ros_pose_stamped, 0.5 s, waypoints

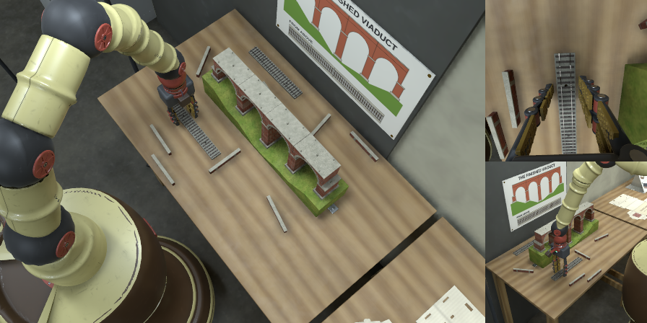R 483 232 22, 0 0 -100, 100 -2 0, 46. Base. Camera 223 -429 1298, 22 31 -93, 78 -63 -3
pose: {position: {x: 0.4829, y: 0.2318, z: 0.0223}, orientation: {x: -0.716, y: -0.698, z: 0.001, w: 0.001}}
gripper: {position: 0.0458}
base: {forward: 0.0000, left: 0.0000, turn_left: 0.000}

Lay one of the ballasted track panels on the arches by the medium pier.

pose: {position: {x: 0.4831, y: 0.2318, z: 0.0228}, orientation: {x: -0.716, y: -0.698, z: 0.000, w: 0.001}}
gripper: {position: 0.0238}
base: {forward: 0.0001, left: 0.0003, turn_left: 0.001}
